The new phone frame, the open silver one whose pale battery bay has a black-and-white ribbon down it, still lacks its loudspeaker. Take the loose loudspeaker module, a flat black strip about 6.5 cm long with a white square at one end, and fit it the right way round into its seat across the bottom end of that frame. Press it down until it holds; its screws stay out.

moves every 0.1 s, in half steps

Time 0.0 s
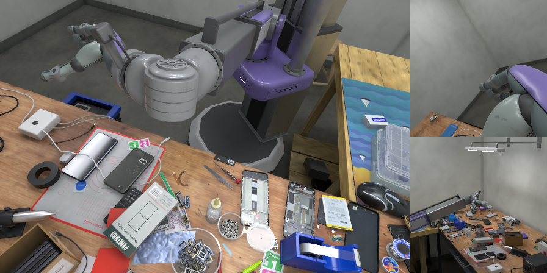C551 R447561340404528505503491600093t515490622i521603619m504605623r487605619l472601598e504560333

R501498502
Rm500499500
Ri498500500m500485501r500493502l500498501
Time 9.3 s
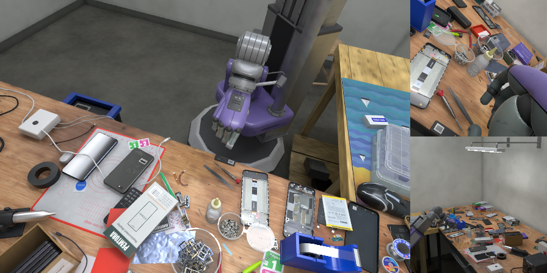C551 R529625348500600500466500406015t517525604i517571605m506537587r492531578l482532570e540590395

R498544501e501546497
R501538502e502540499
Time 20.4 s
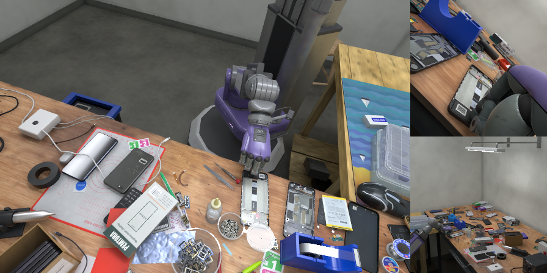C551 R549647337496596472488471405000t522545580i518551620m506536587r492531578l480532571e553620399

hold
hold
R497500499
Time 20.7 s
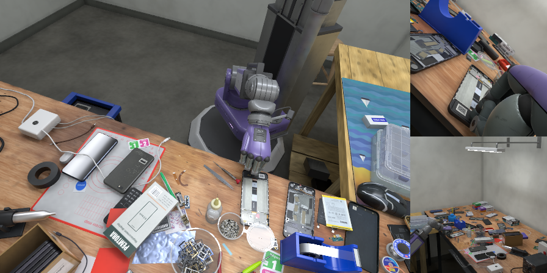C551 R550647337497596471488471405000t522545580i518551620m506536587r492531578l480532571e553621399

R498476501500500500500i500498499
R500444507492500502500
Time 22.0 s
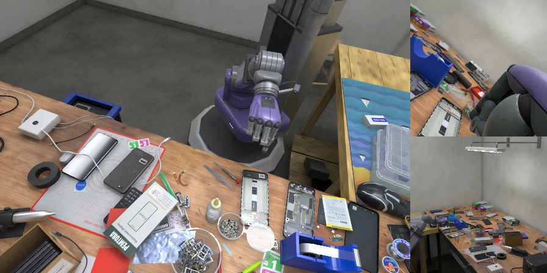C551 R550623342493587451489450414000t521545582i518552620m506536588r492532578l480532571e554610410

Rt496479535i500529504m498522527r498512526l499505513
Rt495458538i502544499m498552534r496536541l495524530
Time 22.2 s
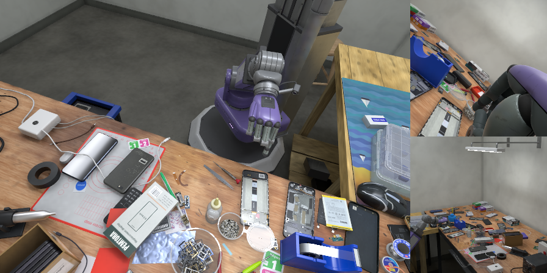C551 R550623342493587451489450414012t519535607i517573623m505550608r489538597l480535580e554610410

Rt496453524i504533497m499558523r498563534l491552530
R499498503t498467508i504523496m500543508r498559514l493557514
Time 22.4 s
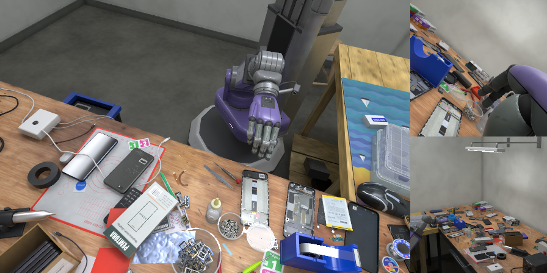C551 R550623342493587451489450414066t516508622i519594622m504583623r489567620l475557602e554610410

Rt499482500m500522499r499533501l497542498
Rm500508499r500515497l501518495
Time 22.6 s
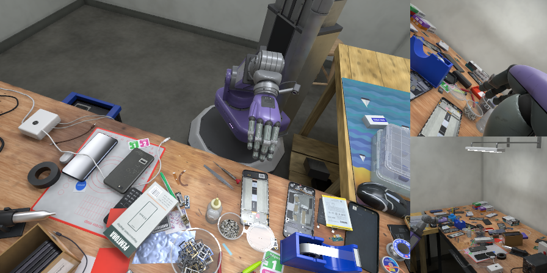C551 R550623342493587451489450414093t515493622i521603619m504604623r488601621l471595602e554610410

Rr500506498l501507497
Rl500505497
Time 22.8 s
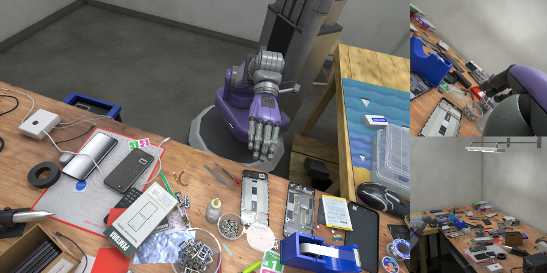C551 R550623342493587451489450414093t515491622i522604619m504605623r488605620l472599600e554610410

hold
hold
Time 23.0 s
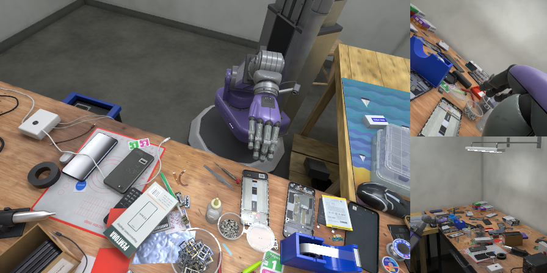C551 R550623342493587451489450414093t515491622i522604619m504605623r488605620l472601598e554610410

hold
hold
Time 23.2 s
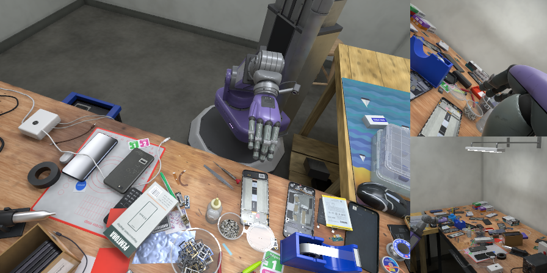C551 R550623342493587451489450414093t515491622i522604619m504605623r488605620l472602598e554610410

hold
hold
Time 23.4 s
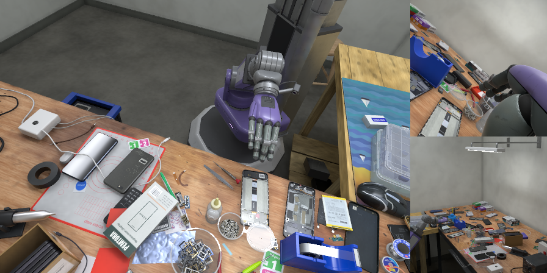C551 R550623342493587451489450414093t515491622i522604619m504605623r488605620l472602598e554610410

hold
hold
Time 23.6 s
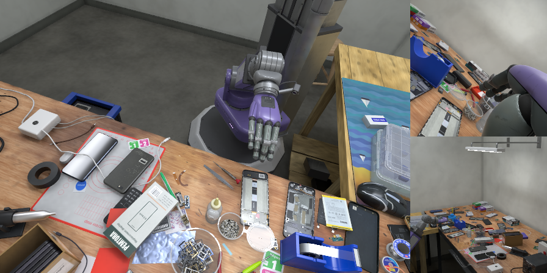C551 R550623342493587451489450414093t515491622i522604619m504605623r488605620l472602598e554610410

done
